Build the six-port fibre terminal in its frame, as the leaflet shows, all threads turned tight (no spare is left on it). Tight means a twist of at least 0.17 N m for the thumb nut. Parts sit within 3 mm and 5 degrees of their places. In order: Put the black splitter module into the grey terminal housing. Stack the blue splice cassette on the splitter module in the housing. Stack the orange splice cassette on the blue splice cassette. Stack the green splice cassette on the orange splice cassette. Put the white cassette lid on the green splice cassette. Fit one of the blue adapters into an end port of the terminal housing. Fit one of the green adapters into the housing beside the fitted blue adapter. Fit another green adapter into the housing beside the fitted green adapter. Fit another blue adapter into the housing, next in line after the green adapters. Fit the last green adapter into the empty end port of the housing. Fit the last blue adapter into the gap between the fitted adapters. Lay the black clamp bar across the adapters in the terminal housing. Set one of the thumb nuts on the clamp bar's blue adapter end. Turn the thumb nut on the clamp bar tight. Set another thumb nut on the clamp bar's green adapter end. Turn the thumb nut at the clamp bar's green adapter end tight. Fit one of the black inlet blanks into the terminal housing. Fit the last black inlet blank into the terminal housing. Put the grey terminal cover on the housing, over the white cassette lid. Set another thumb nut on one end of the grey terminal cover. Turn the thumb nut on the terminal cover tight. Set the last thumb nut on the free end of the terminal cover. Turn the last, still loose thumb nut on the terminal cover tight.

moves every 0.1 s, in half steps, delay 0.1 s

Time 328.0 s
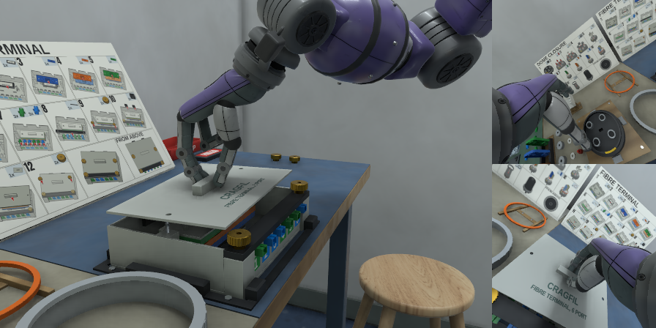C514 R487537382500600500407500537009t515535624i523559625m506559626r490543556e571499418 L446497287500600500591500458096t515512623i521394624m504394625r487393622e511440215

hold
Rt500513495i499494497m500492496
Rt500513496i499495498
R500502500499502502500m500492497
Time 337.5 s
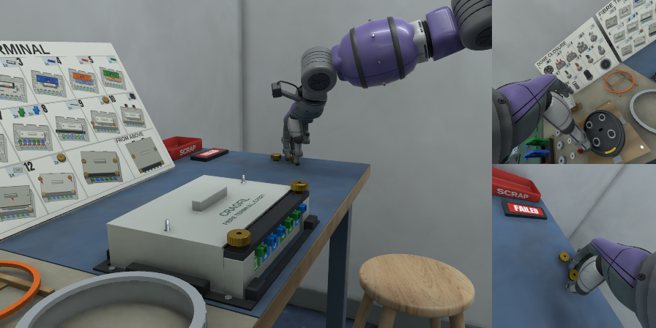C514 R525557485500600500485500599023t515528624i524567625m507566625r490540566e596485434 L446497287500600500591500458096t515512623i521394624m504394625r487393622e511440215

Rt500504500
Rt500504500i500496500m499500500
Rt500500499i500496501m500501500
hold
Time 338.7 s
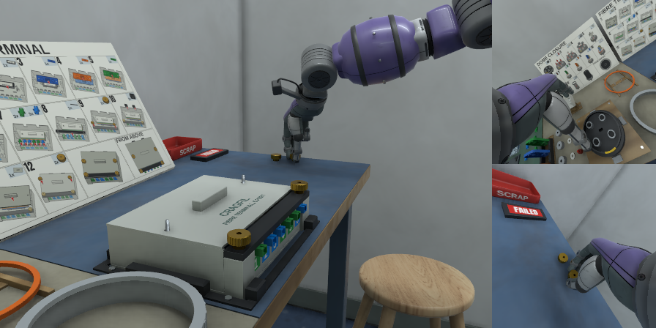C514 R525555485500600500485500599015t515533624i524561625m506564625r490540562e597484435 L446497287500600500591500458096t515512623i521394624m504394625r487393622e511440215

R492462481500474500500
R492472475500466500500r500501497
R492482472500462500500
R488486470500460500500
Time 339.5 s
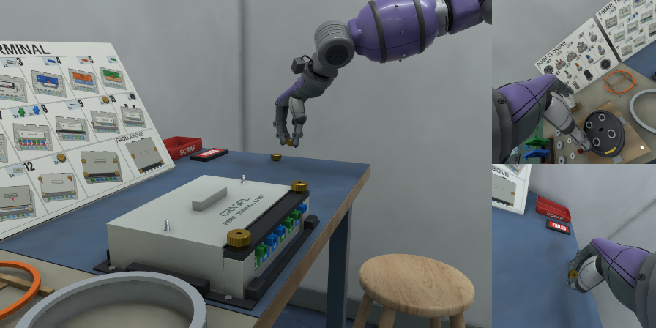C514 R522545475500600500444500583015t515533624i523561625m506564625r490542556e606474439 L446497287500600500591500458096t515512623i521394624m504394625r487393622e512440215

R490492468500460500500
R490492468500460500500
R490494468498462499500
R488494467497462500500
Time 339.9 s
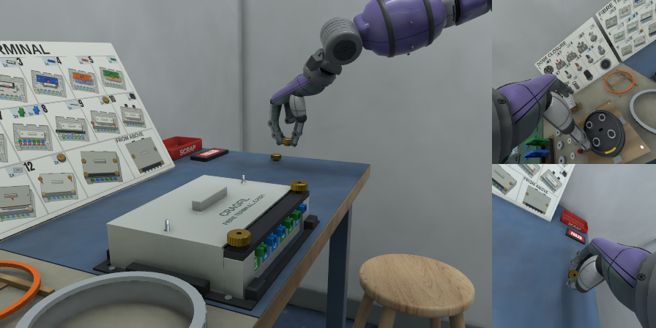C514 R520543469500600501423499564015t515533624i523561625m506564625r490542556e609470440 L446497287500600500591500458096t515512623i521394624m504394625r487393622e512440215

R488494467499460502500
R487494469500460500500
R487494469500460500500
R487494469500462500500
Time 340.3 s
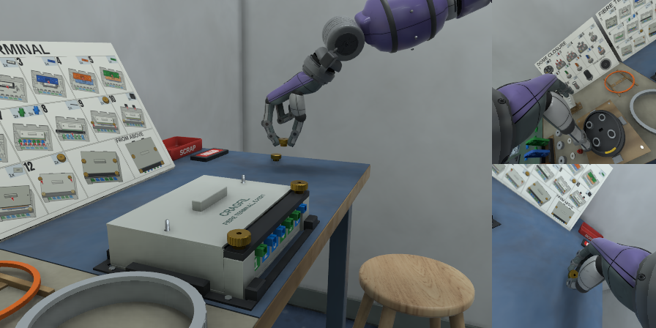C514 R517542462500600500408500540015t515533624i523561625m506564625r490542556e609467442 L446497287500600500591500458096t515512623i521394624m504394625r487393622e511440215

R490494468500462500500
R488496467500460500500
R488496467497460500500
R489496466497460500500
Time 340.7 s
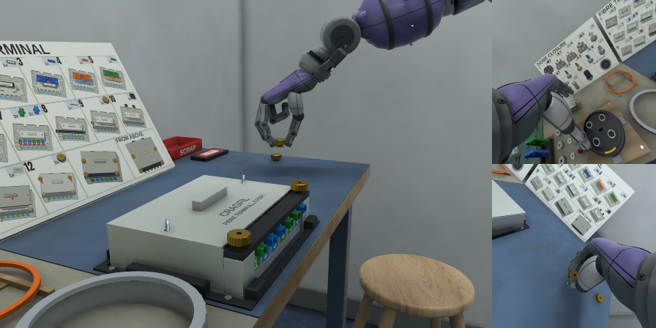C514 R515541456500600501401500514015t515533624i523561625m506564625r490542556e607465442 L446497287500600500591500458096t515512623i521394624m504394625r487393622e511440215

R490494468500460500500
R488496467500460500500
R488494467500460500500
R488494467500460500500
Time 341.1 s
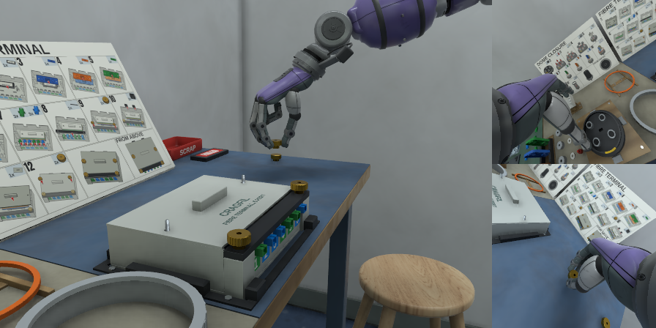C514 R512540449500600500401500485015t515533624i523561625m506564625r490542556e604467442 L446497287500600500591500458096t515512623i521394624m504394625r487393622e511440215

R488494467500460500500e477508499
R487496469500460500500t499510497r500501500
R488496470500462500500
R491498467498462499500
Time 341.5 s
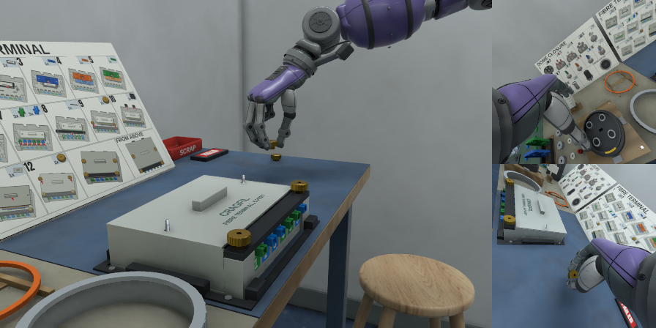C514 R510539442499600500409500458015t515533624i523561625m506564625r490543556e600469442 L446496287500600500591500458096t515512623i521394624m504394625r487393622e512439215

R488494467500462500500
R488494467500460500500
R487494469500460500500
R488496470501460498500
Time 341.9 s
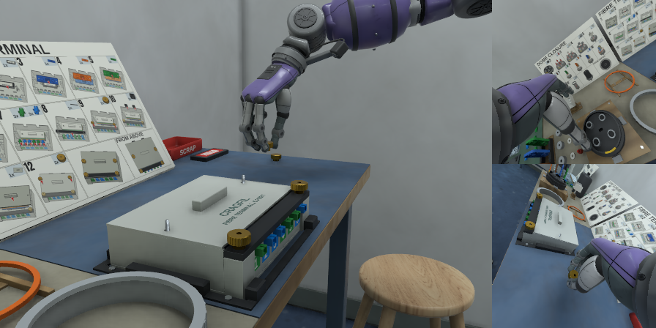C514 R508538435499600500424499435015t514533624i523561625m506564625r490543556e594472441 L446497287500600500591500458096t515512623i521394624m504394625r487393622e511440215

R488496467501460498500
R490494468500462500500
R488494467500462500500
R488494467500462500500
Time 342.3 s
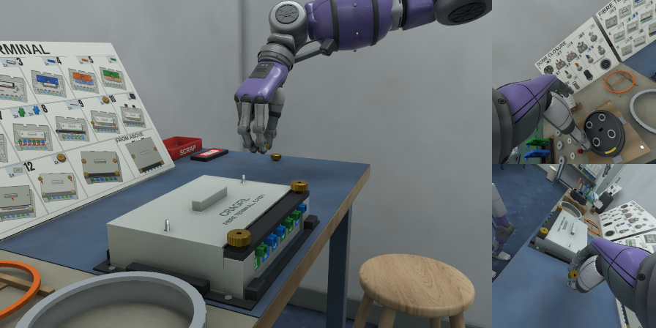C514 R506537429500600500445500416015t514533624i523561625m506564625r490543556e587475440 L446497287500600500591500458096t515512623i521394624m504394625r487393622e511440215

R488496467498460499500
R488496467498460499500
R487494469500462500500
R488494467501462498500
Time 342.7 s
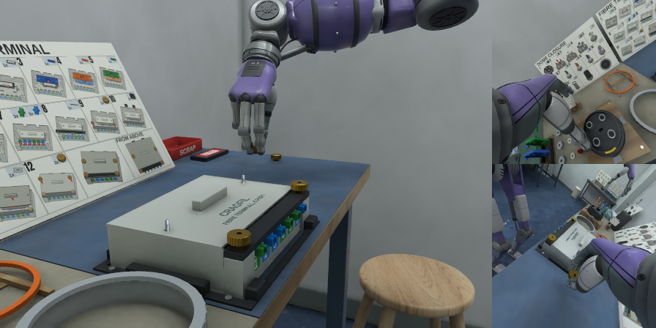C514 R503536422500600500470500404015t514533624i523561625m506564625r490543556e578477438 L446497287500600500591500458096t515512623i521394624m504394625r487393622e511440215

R490496468501462498500
R488496467500460500500t501510497
R488498467500460500500
R488498467500460500500
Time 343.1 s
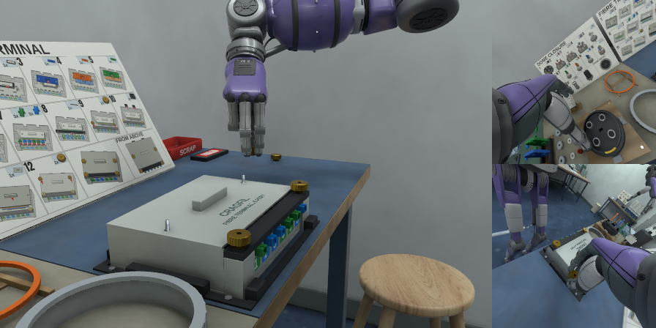C514 R501535416500600500498500400015t514533624i523561625m506564625r490543556e570478435 L446497287500600500591500458096t515512623i521394624m504394625r487393622e511440215

R488498467500460500500e455496486
R488500467500462500500
R490502468500464500500
R490504471500466500500
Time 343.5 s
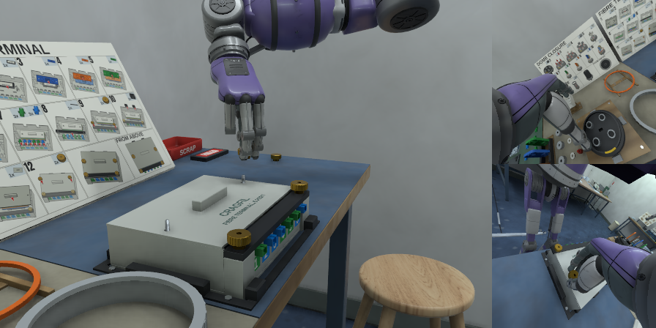C514 R499535409500600500525500403015t514532624i523561625m506564625r490543556e560478432 L446497287500600500591500458096t515512623i521394624m504394625r487393622e511440215

R492512478501474498500
R494520485501484498500
R498520493500492500500
hold
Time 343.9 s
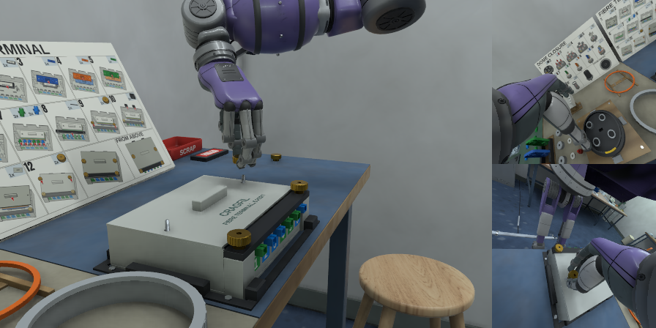C514 R497537404500600500544500410015t514533624i523561625m506564625r490543556e554478428 L446497287500600500591500458096t515512623i521394624m504394625r487393622e511440215

R500504500
hold
R500500500
hold
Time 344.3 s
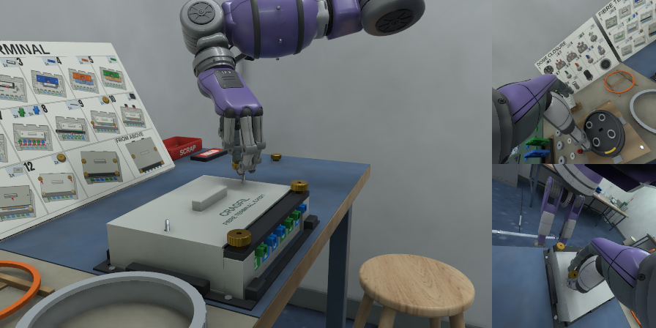C514 R497539404500600500545500410015t514532624i523561625m506564625r490543556e554479427 L446497287500600500591500458096t515512623i521394624m504394625r487393622e511440215

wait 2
R502500501
R502502501
R504504501
R504504501
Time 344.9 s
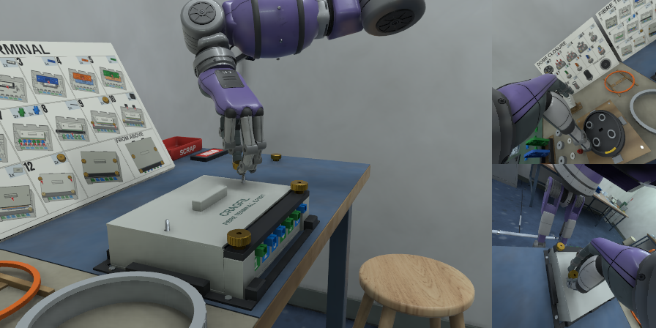C514 R497539404500600500544500410015t514532624i523561625m506564625r490543556e554479427 L446497287500600500591500458096t515512623i521394624m504394625r487393622e511440215

R503504503
R502504501
R500506500
R500506500t502510497m500493497
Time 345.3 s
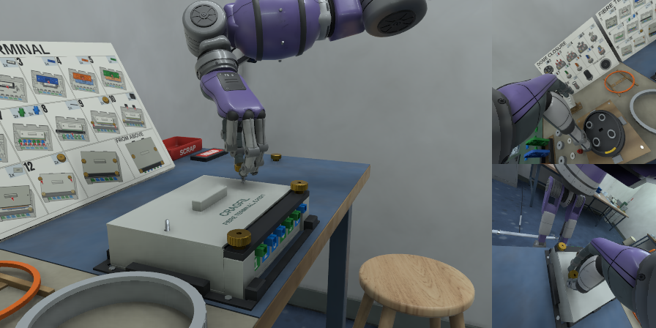C514 R498540404500600500544500410015t514532624i523561625m506564625r490543556e554479427 L446497287500600500591500458096t515512623i521394624m504394625r487393622e512440215

R500508500
R500510500
R500510500
R500508500
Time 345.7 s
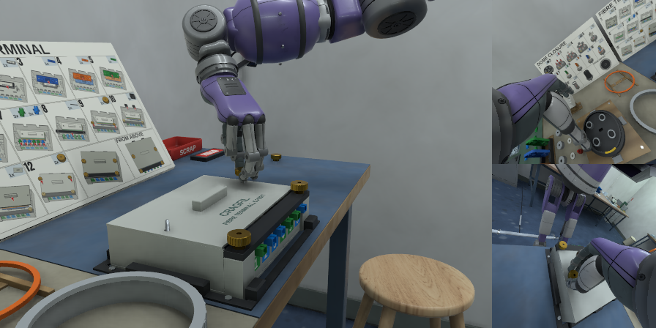C514 R498542404500600500544500410015t515532624i523561625m506563625r490543556e554480427 L446497287500600500591500458096t515512623i521394624m504394625r487393622e512440215

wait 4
R502502501
hold
hold
R500502500500504500500t500511497
R498502499500518500500i500495499
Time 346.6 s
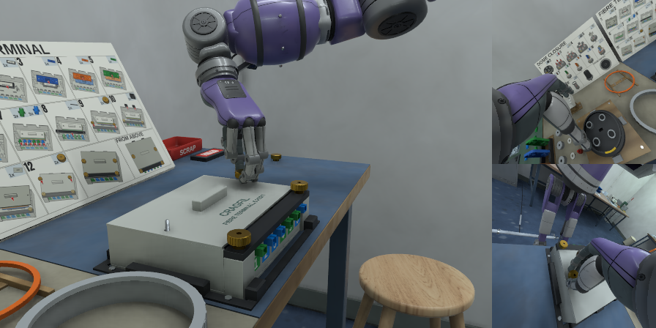C514 R498542404500600500544500410015t515532624i523561625m506563625r490543556e554480426 L446497287500600500591500458096t515512623i521394624m504394625r487393622e512440215

R497502497500538500500
R498502496500572500500
R497502497500602500500e589510534
R498502499500616500500
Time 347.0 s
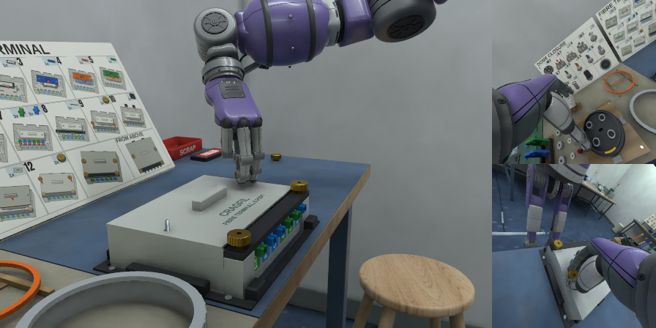C514 R498542404500600501519501402014t515532624i524560625m506563625r490543556e560482429 L446497287500600500591500458096t515512623i521394624m504394625r487393622e511440215

R498500499499620502500
R497502500500616503500
R498502499500614503500e588518500
R498500499499614502500e582554466
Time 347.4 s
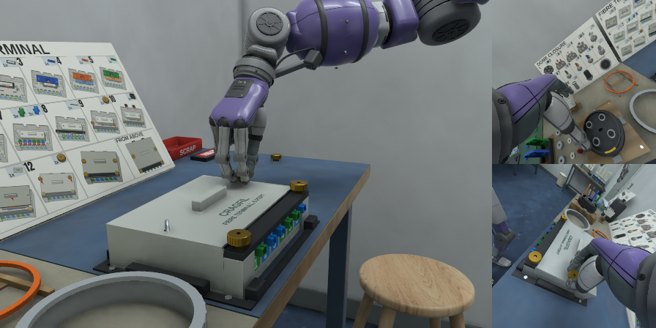C514 R498542404501600501442502418014t515532624i524560625m506563625r490543556e580483435 L447497287500600500591500458096t515512623i521394624m504394625r487393622e512440215

R498502499499616502500e567578441
R499502502500622503500
R499502502500620503500
R499502502502618501500
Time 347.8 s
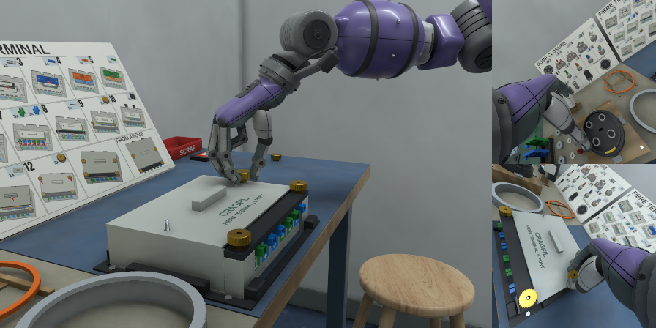C514 R497542403501600500401501486014t514532624i524560625m506563625r490543556e593495426 L447497287500600500591500458096t515512623i521394624m504394625r487393622e511440215

R500502503502616501500t501509498i499497499m500495498
R500500503502596501500t500503499i500499499m500498499
R502500501503570500500t500499500i500501500m500501500
R502498501503524500500i500501500m500501500
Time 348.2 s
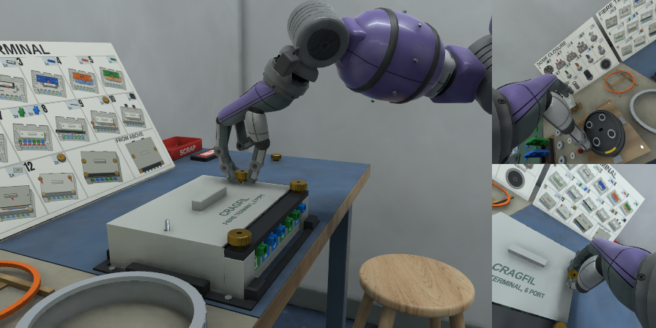C514 R497542403500600499418500558015t514532624i524560625m506564625r490543556e590509407 L446497287500600500591500458096t515512623i521394624m504394625r487393622e511440215

R502496501501480498500t500498500i500502500m500502500
R502496501500434500500t500498500i500502500m500502500
R500498500500400500500t500495500i500506500m500504500r500499502
R500498500500384500500i499505500m500502500r500499505
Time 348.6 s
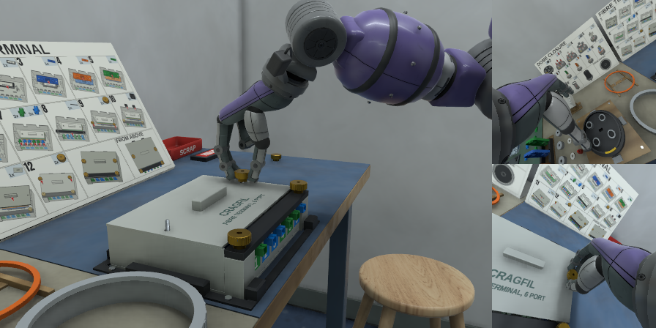C514 R497542404500600500415500552020t514529624i525563625m506566625r490543556e591508408 L446497287500600500591500458096t515512623i521394624m504394625r487393622e511440215

R500498500497384500500r500499505
R499498502497384500500r500499505
R499498502497388500500r500499505
R499496502497388500500r500499504
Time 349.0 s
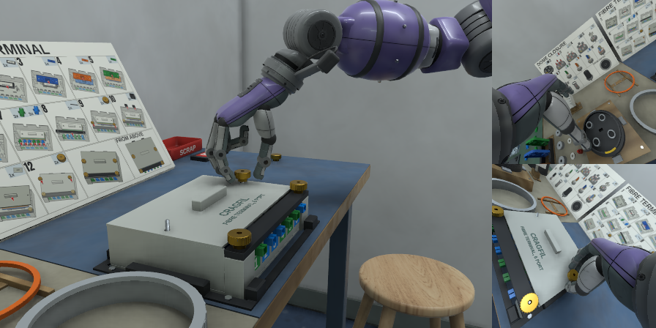C514 R498542404501600501404501474028t514525624i524568625m506568625r490542561e592493428 L446497287500600500591500458096t515512623i521394624m504394625r487393622e512440215

R498496499497388500500r500499503
R497496497497386500500
R497498497496382499500t501502500i500499500m500499500
R497498497496384499500t501505500i500495500m500495500
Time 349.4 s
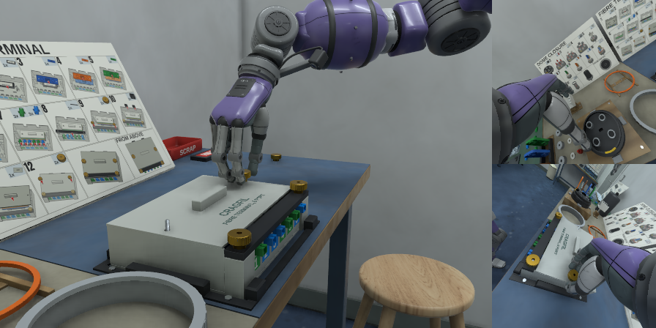C514 R498542404500600502451502413028t514525624i524568625m506568625r490540566e579486432 L446497287500600500591500458096t515512623i521394624m504394625r487393622e511440215

R497496497497382500500t500505500
R498496499498402499500t500505500i500495500m500495500
R498496499501424498500t500504500i500495500m500495500
R500498497500468500500t500499500i500495500m500498500
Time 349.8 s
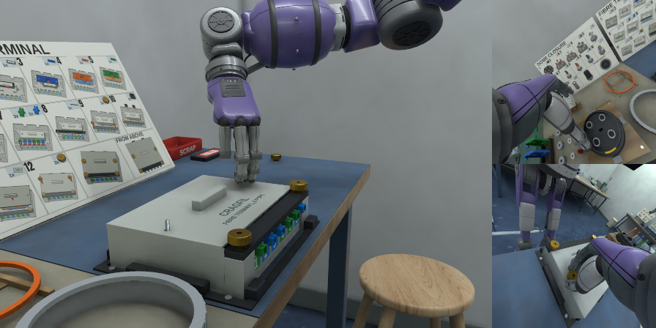C514 R497542404500600500526500403019t515530625i524563625m506563625r490540566e559484427 L446497287500600500591500458096t515512623i521394624m504394625r487393622e511440215

R500498497500510500500i500497500m500501500
R498500499500558500500t499508498i499499499m500498499
R500500500500594500500t500514497i499498499m500495498r500500497
R500500500500614500500t501516496i499494498m500493498
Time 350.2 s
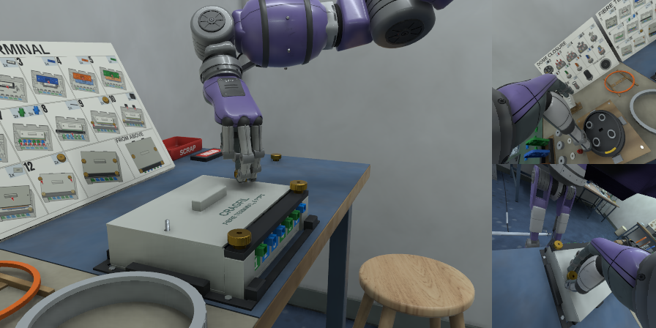C514 R497542404500600501524501403017t516529625i524560626m506563625r490540566e559484427 L446497287500600500591500458096t515512623i521394624m504394625r487393622e512440215

R500500500499618502500t501514496m500493497r500500497
R500500500499614502500m499492497r500500497
R500500500499614502500
R500500497499614502500t502512496r500500497e580522488
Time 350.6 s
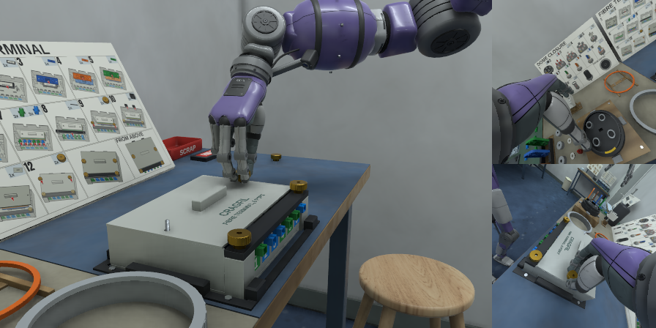C514 R497542404501600501448501415015t515532625i524560625m506563626r490540562e580487431 L446497287500600500591500458096t515512623i521394624m504394625r487393622e512440215

R501500498500612503500e565542465
R500500500502612501500r500501497
R500500500500616500500
R500500500500618500500
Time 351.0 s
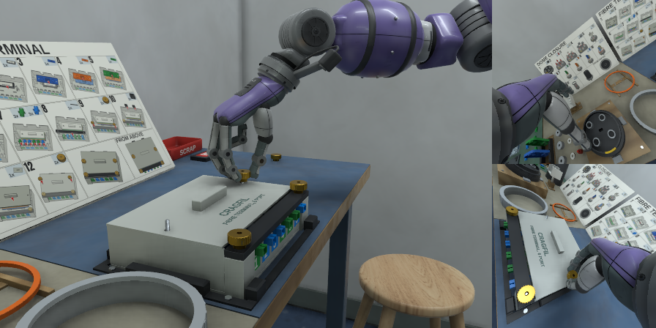C514 R497542404500600500402500478014t515532624i524560625m506563626r490541559e593494426 L446497287500600500591500458096t515512623i521394624m504394625r487393622e511440215

R500500500502618501500r500501498
R500500500503604500500t501506499i499497499m500496499r500500499
R500500500503580500500t499500500i499500500m500501500r500500501
Rt500499500i500501500
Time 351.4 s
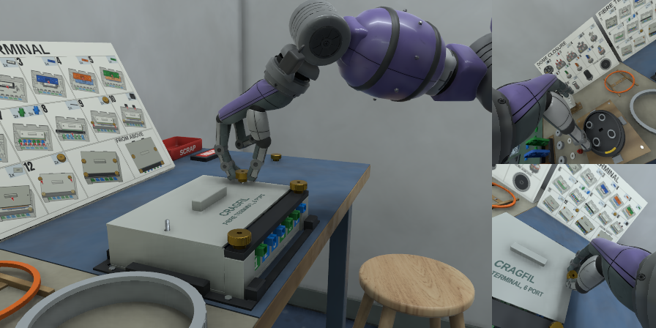C514 R497542404499600499416500554015t515531624i524560625m506563626r490542556e591509407 L446497287500600500591500458096t515512623i521394624m504394625r487393622e511440215

R503500500501496498500t500499500i500502500m500502500
R502500501501450498500t500498500i500502500m500502500
R500500500501412498500t500497500i500503500m500503500
R500500500500388497500t500496500i500506500m500503500r500499503
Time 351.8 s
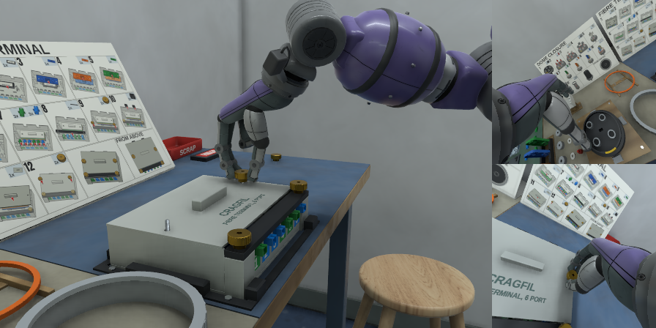C514 R497542404500600500418499557020t515529625i524563626m506565626r490542558e590509406 L446497287500600500591500458096t515512623i521394624m504394625r487393622e511440215

R500500500498380499500i500505500r500499505
R502500501497384500500r500499506
R502498501497388500500
R500498503497390500500r500500503
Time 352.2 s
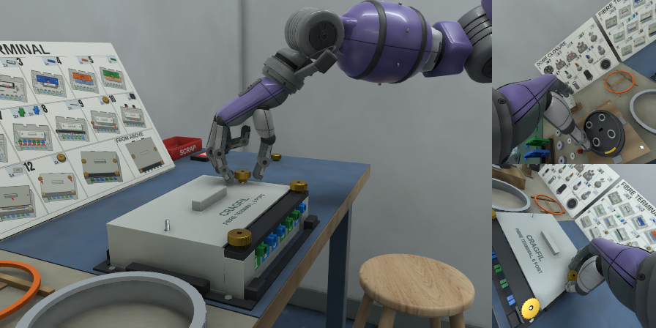C514 R498542403501600501402501481027t515526625i524568626m506568626r490540563e593495426 L446497287500600500591500458096t515512623i521394624m504394625r487393622e512440215

R497498503497388500500
R497500500497386500500
R498498499497382500500
R500498497498380499500t500506500i500494500m501494500
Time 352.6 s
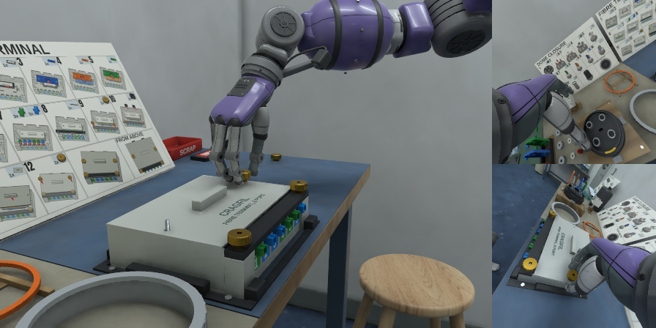C514 R498542404500600501443501418028t515525625i524569626m506568626r490540566e581487432 L446497287500600500591500458096t515512623i521394624m504394625r487393622e511440215

R500498497498380499500
R497498497498390499500t500506500i500493500m500494500
R498498499498414499500t500501500i500493500m500498499
R500498497500442497500i500493500
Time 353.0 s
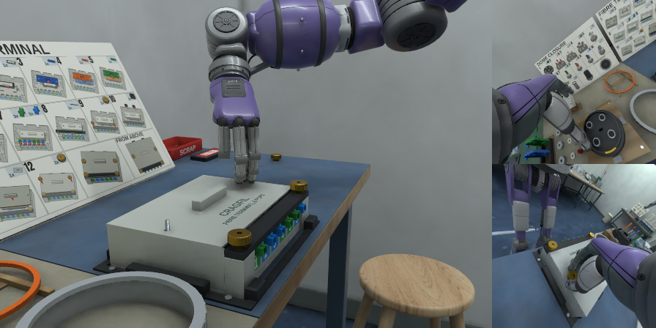C514 R497542404499600500520500402018t516530625i524562626m507563626r490540566e561484427 L446497287500600500591500458096t515512623i521394624m504394625r487393622e511440215

R501498498501472498500t499505499i499498499m500496499
Rt500511497i499497498m500494498r500500499
R500498500500498500500t500516495i498496497m499493497r500500497
R498498499t500516495i499494498
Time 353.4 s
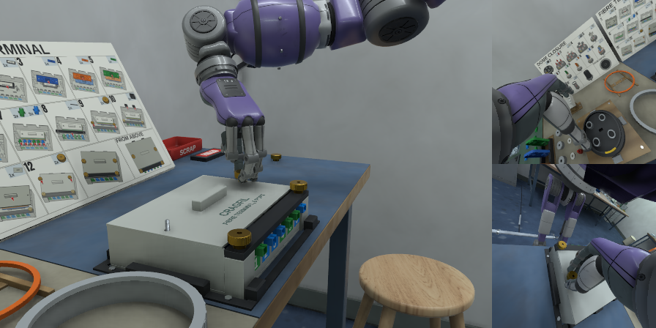C514 R498542404500600500544500410016t516530625i524560626m507561626r490540566e555483425 L446497287500600500591500458096t515512623i521394624m504394625r487393622e511440215

Rr500500497
R498498499500508500500t500514496m500493497r500500497
R498500499500522500500
R500500500500548500500r500501497
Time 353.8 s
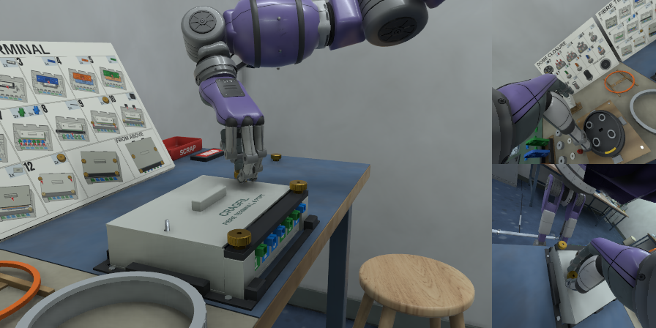C514 R497542404500600500543500410014t516531625i524559625m506561625r490541561e554483425 L446497287500600500591500458096t515512623i521394624m504394625r487393622e511440215

R500500500500582500500
R500500500502606501500
R500500500502618501500m500492497r500501497
R500500503499618502500
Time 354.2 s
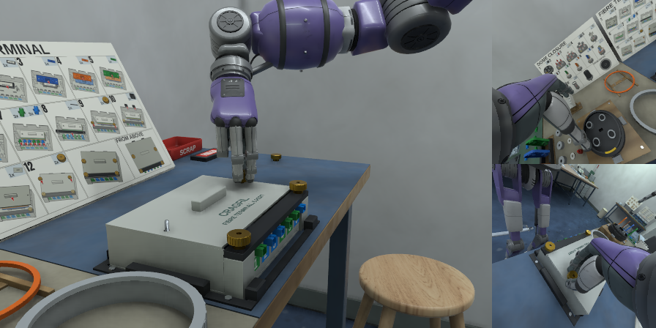C514 R497542403500600501493501400014t516531625i524559625m506562625r490542559e567486429 L446497287500600500591500458096t515512623i521394624m504394625r487393622e512440215

R500500503499620502500
R500500503499616502500
R500500500500612503500e568534473
R500500500502612501500
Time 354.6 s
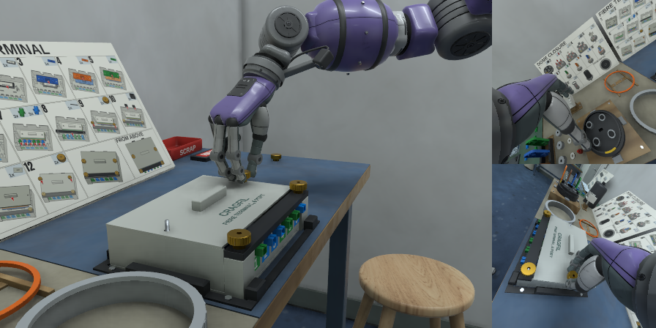C514 R497542403501600500422501437014t515531625i524559625m507562626r490542556e587489431 L446497287500600500591500458096t515512623i521394624m504394625r487393622e512440215

R500500500502614501500e532570426
R500500500502618501500
R502500501502620501500
R502500501501612498500t501508498i499497499m499494498
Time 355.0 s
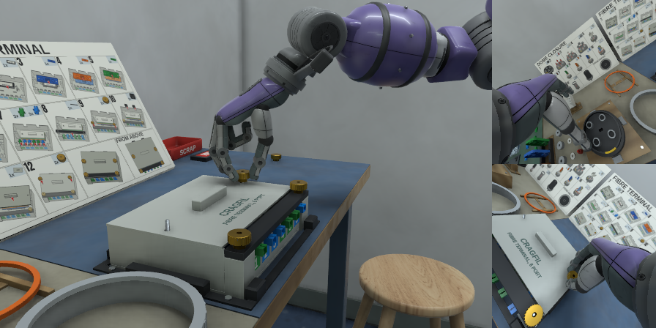C514 R497542403500600500401500512014t515531625i524559625m507562626r490542556e594501418 L446497287500600500591500458096t515512623i521394624m504394625r487393622e512440215

R502500501501590498500t500501500i500499500m500499500
R502500501501554498500t500499500i500501500m500501500
R503500500501510498500t500499500i500501500m500502500
R502502501503464497500t500498500i500502500
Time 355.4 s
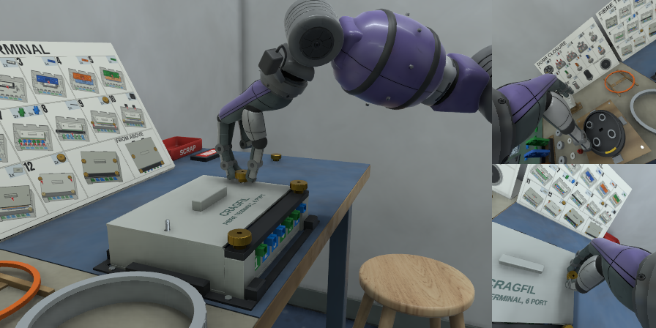C514 R497542403499600499426500568017t515530625i524560626m507563626r490542556e588512400 L446497287500600500591500458096t515512623i521394624m504394625r487393622e511440215

R502502501501422498500t500498500i500502500m500502500
R500500500500394500500t500495499i500507499m500505499r500499503e535438609
R500500500500382500500m500504499r500499505
R502500501500380500500t500498500i499504500r500498506
